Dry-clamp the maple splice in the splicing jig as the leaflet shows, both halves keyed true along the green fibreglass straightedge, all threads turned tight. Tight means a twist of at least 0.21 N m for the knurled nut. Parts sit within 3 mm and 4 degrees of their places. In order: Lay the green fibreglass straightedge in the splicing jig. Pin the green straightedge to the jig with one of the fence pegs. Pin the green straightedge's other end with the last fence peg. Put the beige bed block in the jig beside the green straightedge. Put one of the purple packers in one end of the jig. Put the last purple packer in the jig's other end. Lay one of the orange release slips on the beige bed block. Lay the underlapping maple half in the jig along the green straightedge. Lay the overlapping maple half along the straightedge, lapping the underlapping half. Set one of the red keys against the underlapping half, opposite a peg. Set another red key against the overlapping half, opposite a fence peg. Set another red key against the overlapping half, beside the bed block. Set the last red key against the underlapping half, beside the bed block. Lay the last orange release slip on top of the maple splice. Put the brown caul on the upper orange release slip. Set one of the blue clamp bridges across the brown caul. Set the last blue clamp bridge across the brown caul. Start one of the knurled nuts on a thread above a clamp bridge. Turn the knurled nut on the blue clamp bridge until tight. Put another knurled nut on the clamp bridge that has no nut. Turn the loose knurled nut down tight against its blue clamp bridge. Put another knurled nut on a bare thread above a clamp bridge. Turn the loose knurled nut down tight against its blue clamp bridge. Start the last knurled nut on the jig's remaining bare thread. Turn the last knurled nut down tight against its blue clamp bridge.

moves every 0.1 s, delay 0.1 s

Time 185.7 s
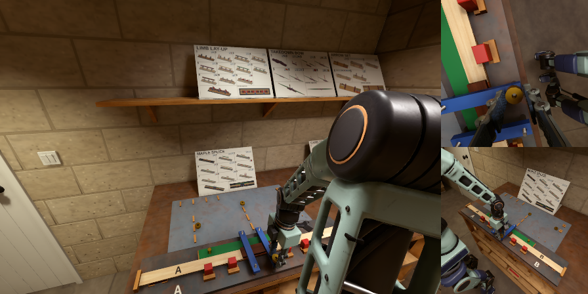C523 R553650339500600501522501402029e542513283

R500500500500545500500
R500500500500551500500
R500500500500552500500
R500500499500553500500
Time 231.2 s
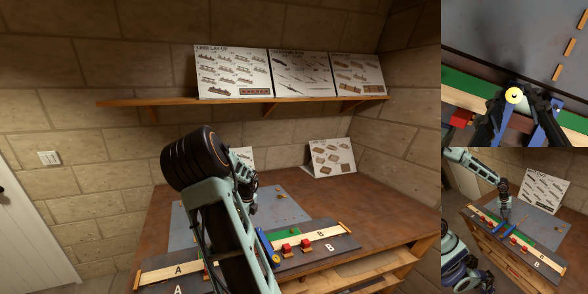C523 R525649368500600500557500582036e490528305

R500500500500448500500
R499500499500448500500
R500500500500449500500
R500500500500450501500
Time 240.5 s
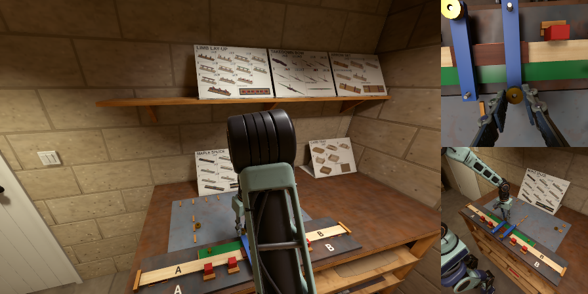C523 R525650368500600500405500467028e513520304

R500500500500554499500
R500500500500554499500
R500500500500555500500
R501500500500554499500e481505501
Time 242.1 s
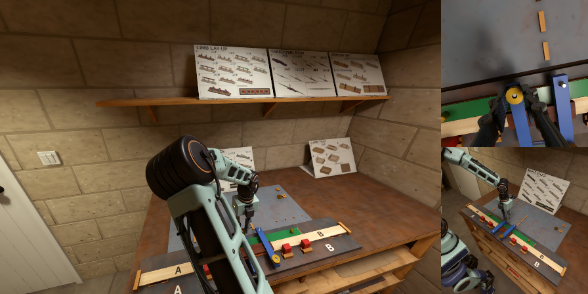C523 R525650368499600501598501519027e482534306

R501499499500551499500e478520503
R501499499500547499500e476524503
R501499499500533499500e479524503
R500499500500515499500
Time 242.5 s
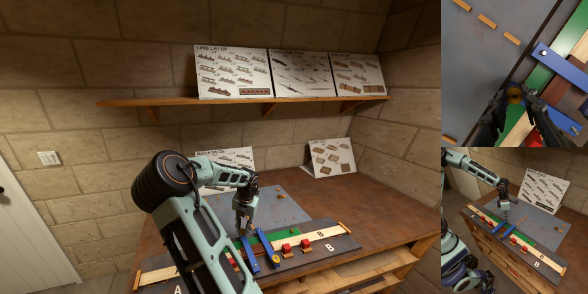C523 R525650368499600501584501445027e473543308

hold
hold
R501499500499492500510
R501499500499482500509
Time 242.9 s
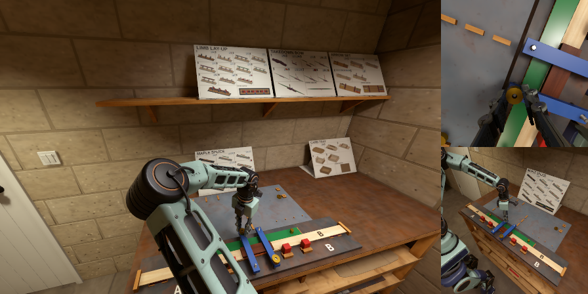C523 R525650368500600501576501435027e470546308

R500499499500466500500
R499500499500452500500e513485497
R500500500500447500500
R500500500500446500500
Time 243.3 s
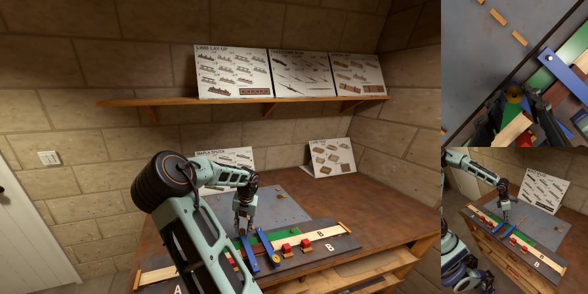C523 R525650368500600500597500477036e474541308

R500500499500445500500
R500500499500445500500
R499500500500445500500
R500500500500446500500e519487498
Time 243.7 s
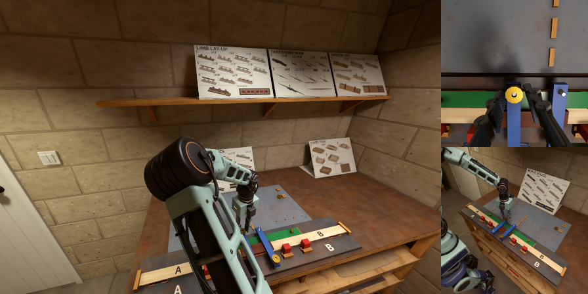C523 R525650368500600500582500557036e483533306

R500500500500445500500
R500500500500445500500
R500499500499446501500
R500499500499446501500
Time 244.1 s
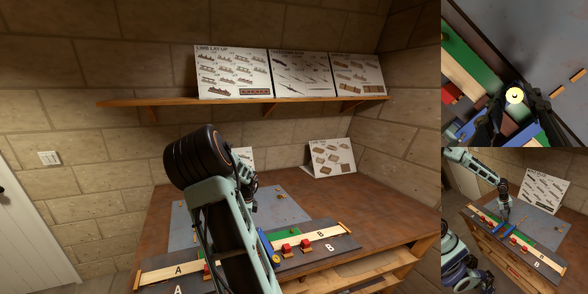C523 R525650368500600500514500599036e492527305

R500500500500446500500
R500500500500445500500e516494498
R500500500500445501500
R500500500500446501500
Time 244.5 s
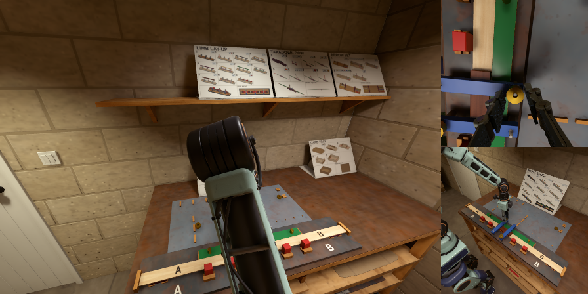C523 R525650368500600500436500577036e501524305

R500500500500445500500
R499500500500446500500
R499500500499446501500
R500500500499446501500
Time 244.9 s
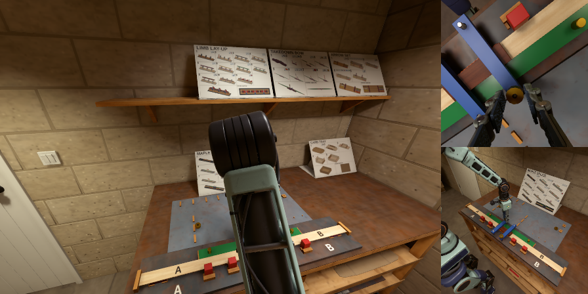C523 R525650368500600500400500504036e509521304

R500500500500445500500e511497500
R500500500501445500500
R500500500500446501500
R501500500499445501500
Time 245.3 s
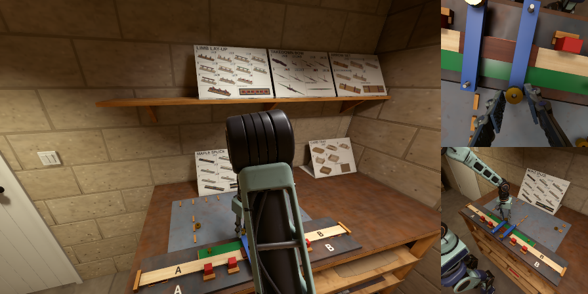C523 R525650368500600500429501430036e515520305

R500500500500445500500
R499500500500449500500
R500500499500469500500
R500500500
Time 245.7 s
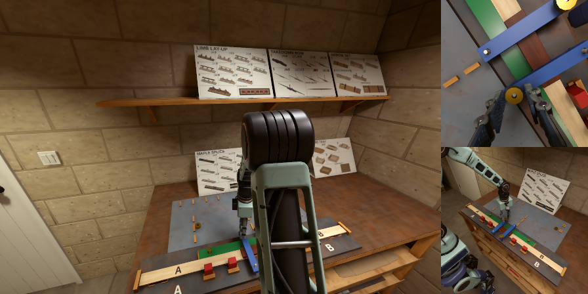C523 R525650368500600500502500400036e520520305

hold
R500500500500500500500
hold
hold
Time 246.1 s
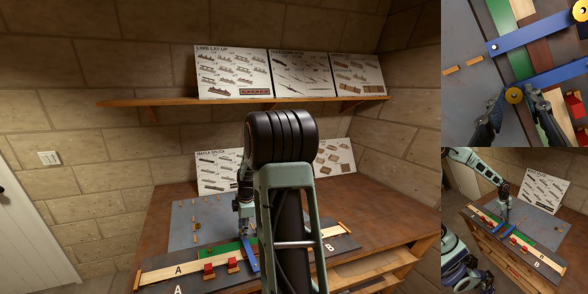C523 R525650368500600500512500401036e521519305

R500500500500508500480
R500500500500518500500
R500500500500534500500e489501500
R500500499500547500500
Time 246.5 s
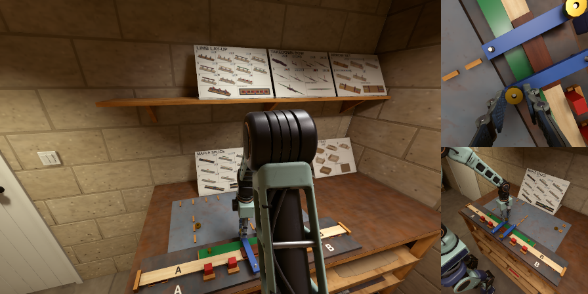C523 R525650368500600500499500400029e520520305

R500500499500552500500
R500500499500554500500
R500500499500554499500
R500500500499553499500
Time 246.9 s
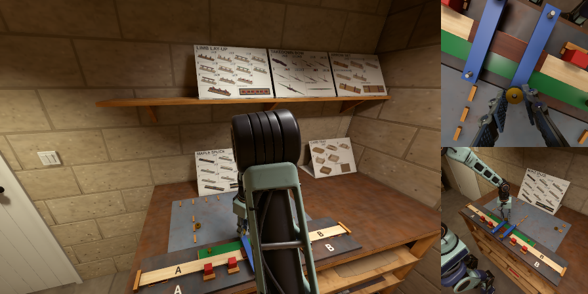C523 R525650368500600500430500428028e515520304

R500500500500554500500
R500499500500555500500
R500499500500554500500e482505500
R500499500500553499500
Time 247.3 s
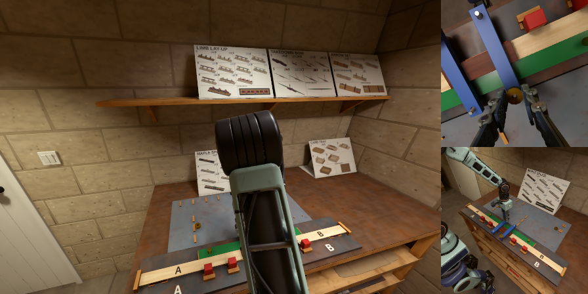C523 R525650368500600500400500502027e509521305

R500499500500554499500
R501499500500555499500
R501499500500553499500
R501499500500553499500
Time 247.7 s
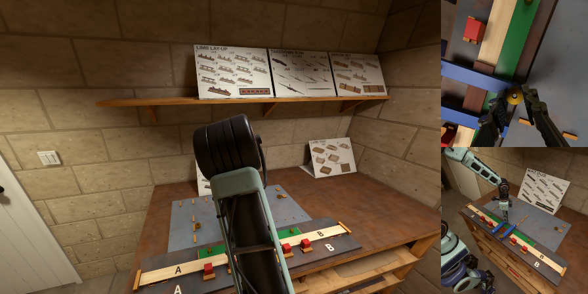C523 R525650368499600500433500575027e502523305

R501499500500554499500
R501499500500553499500e476511502
R501499500499554499500
R501499499499554499500
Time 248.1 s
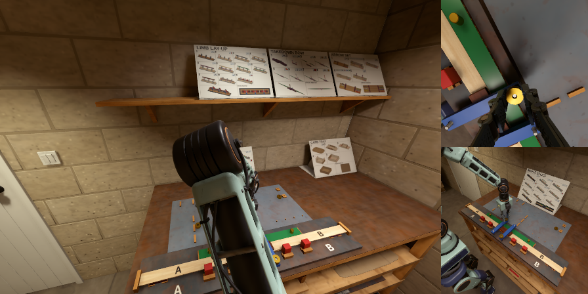C523 R525650368499600501508500600027e493527305

R501499499499554499500
R501499499499553499500
R501499499499554499500
R501499499499552499500
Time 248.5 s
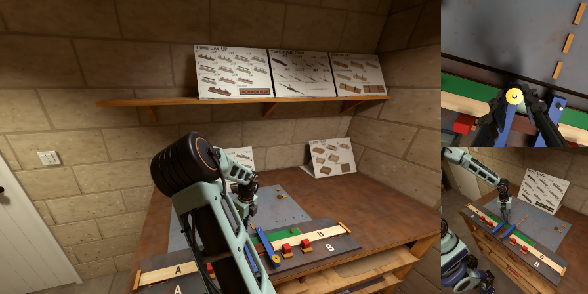C523 R525650368499600500577500563027e484532306

R501499499500533499500
R501499500500513500500
R501499500500504500500
hold
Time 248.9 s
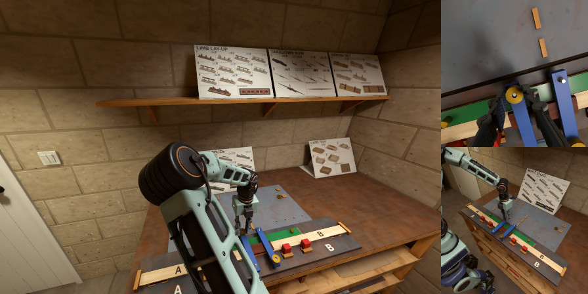C523 R525650368500600500598500520029e479537307

hold
R501499500500515500500
R501499500500528500500e487511501
R501499500500522499500
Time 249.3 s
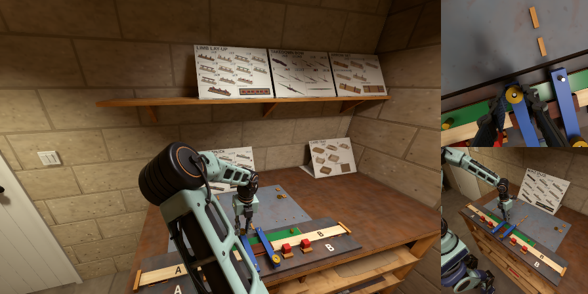C523 R525650368499600500599501512029e478537307

hold
hold
R501499501500500500517
hold
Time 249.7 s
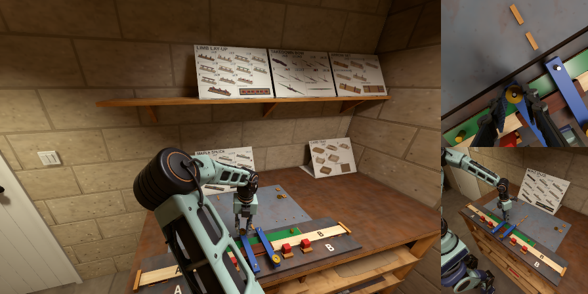C523 R525650368500600500600500493029e475540308

R500500500
hold
R499499499
R498490500500498500500
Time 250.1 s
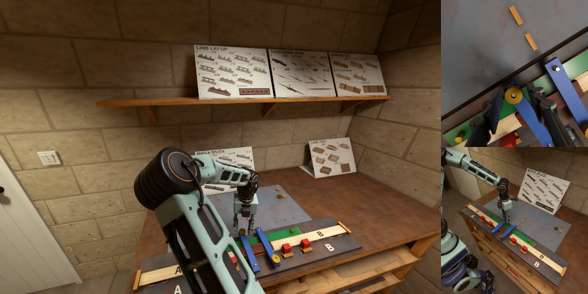C523 R525650368500600500600500493046e476540308

R494481502500494500500
R485483505500485500500
R475491508500476500500
R469498511500469500500
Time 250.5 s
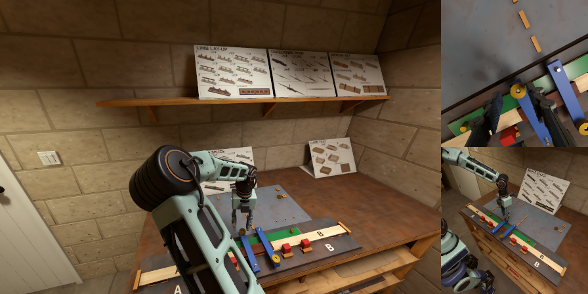C523 R522644369500600500600500504046e476537304

R466501512500465500500
R465503513500464500500
R465503512500465500500
R466502512500465501500e498502501
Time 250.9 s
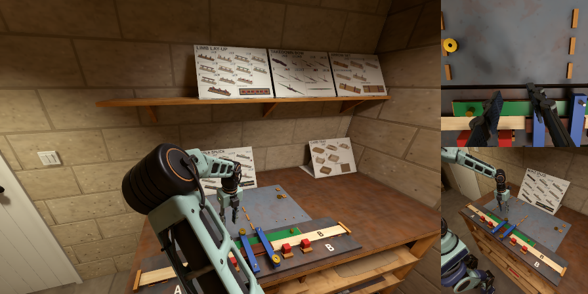C523 R507644374500600500585500552046e476535302

R466502512500466501500
R465503512500465501500
R466503512500466501500
R466503512500465501500
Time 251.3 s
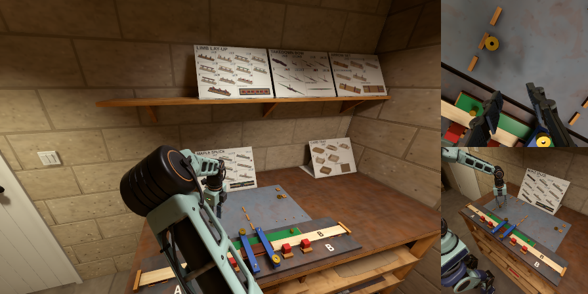C523 R492645380500600500547500588046e475537302

R467503512500466500500
R468502511500468500500
R472503509500473501500
R481509506501481501500
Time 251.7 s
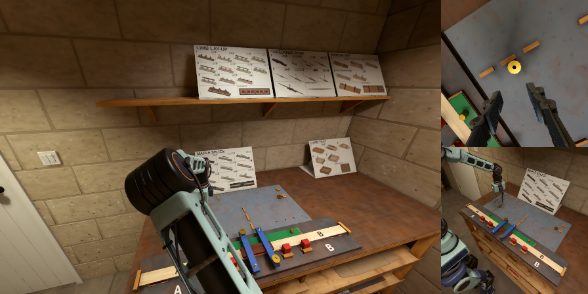C523 R478646385501600499497501600046e474539305

R490514504501489501500
R496510502
hold
R501499499500500500500
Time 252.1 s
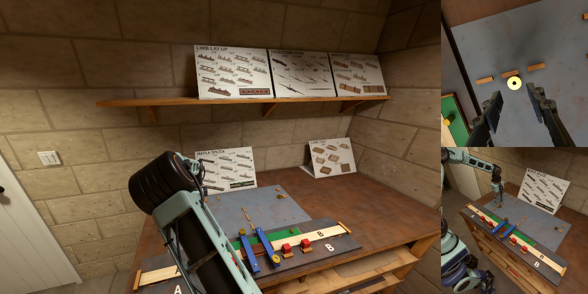C523 R472651387500600500477500597046e474542308

hold
R500502500
R500509501
R500516501
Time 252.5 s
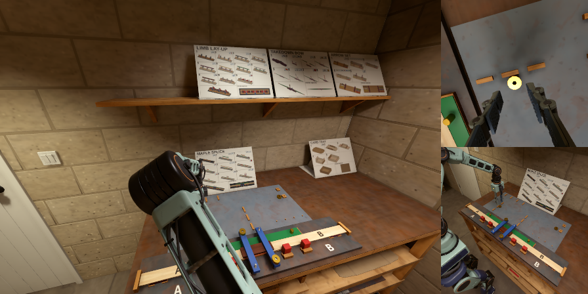C523 R472651387500600500477500597046e474542308

R501521501501500501500e495510505
R501523500e494510505
R500519500e496508505
R500514500
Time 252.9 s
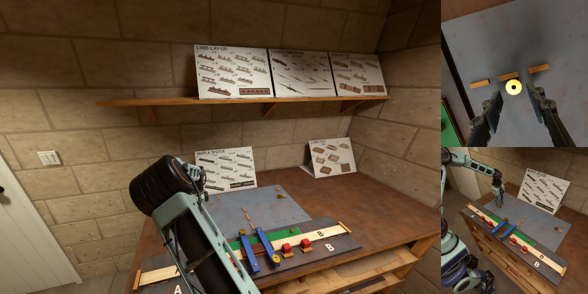C523 R472659387499600501477499597046e472545310

R500507500
hold
hold
R500500500500500500472
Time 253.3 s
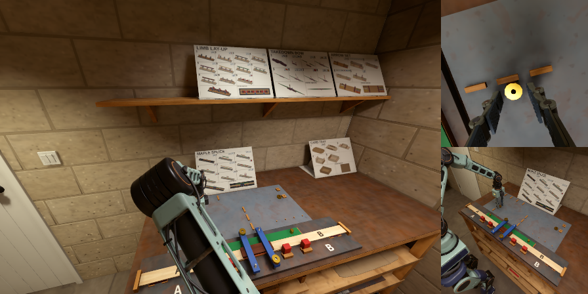C523 R472663387499600501477499597046e471547311

hold
hold
hold
hold
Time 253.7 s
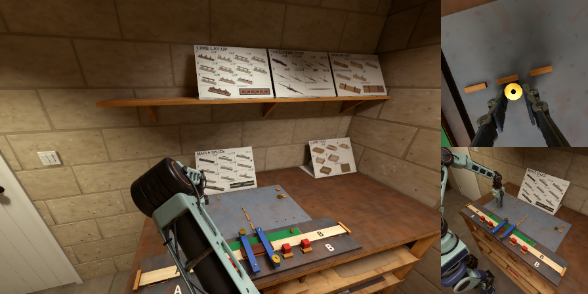C523 R472663387499600501477499597029e471547311

hold
R500498500
R500488499500498500500
R499477497500494500500
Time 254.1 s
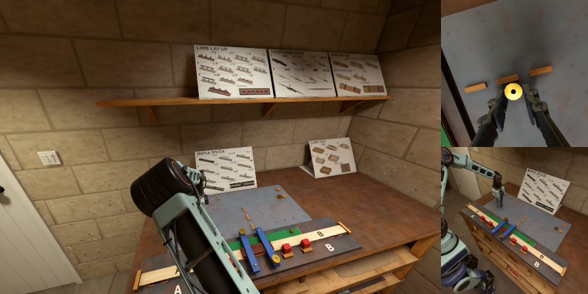C523 R472662387499600501477499597029e471547311

R499477491500483500500
R498483485500471499500
R498489481500465499500
R498494480499463500500
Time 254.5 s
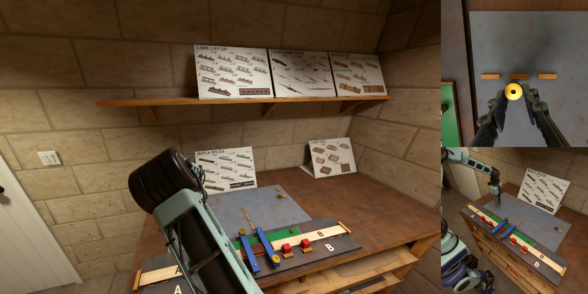C523 R471653382500600501447499585029e475539306

R498496480499463500500
R498497481499463500500
R498496480500463500500
R498496480500463500500
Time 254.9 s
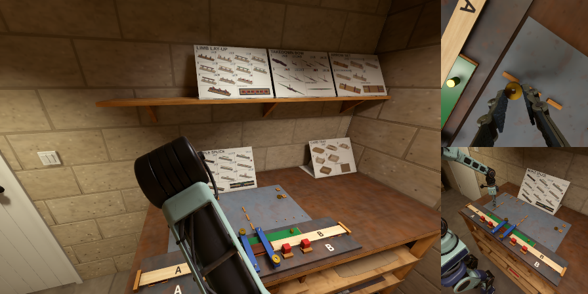C523 R471652374499600501410499544029e481532302

R498496480499463499500e510488490
R498496480499463499500e510490490
R497497480499463500500e512489491
R498496480499463500500
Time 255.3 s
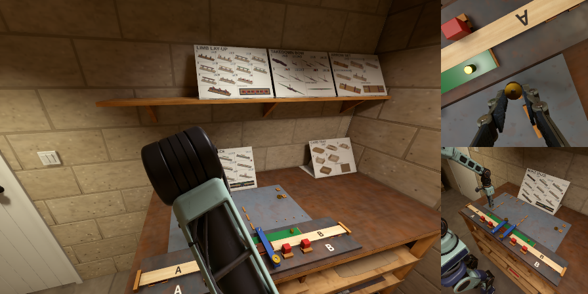C523 R470650365500600501401500489029e486526298

R498496481500463500500
R498496481500463500500
R498496480499463500500
R498496480499463500500
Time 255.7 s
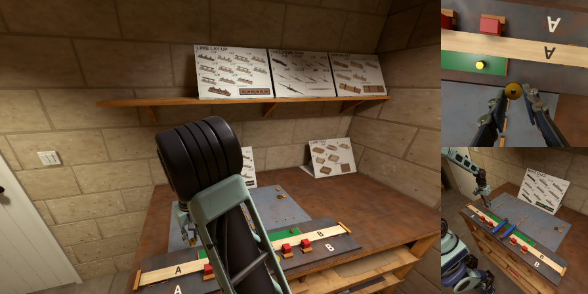C523 R469648356500600501423500437029e492522294

R498497481500464500500
R498497481500463500500
R498496480500462500500
R498496480499464500500
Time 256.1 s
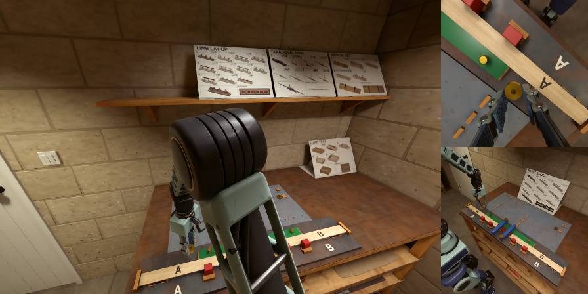C523 R468647348499600501469501405029e498518291

R498496480499464499500
R498496481499463500500
R498496480500462500500
R498496480500463500500
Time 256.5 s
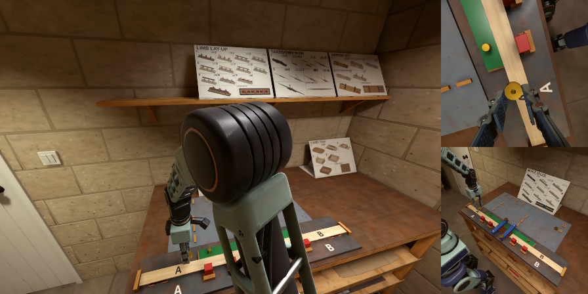C523 R467645339500600500525500403029e503515287

R498496481500464500500
R498497481499463500500
R498496481499463500500
R498496481500464500500
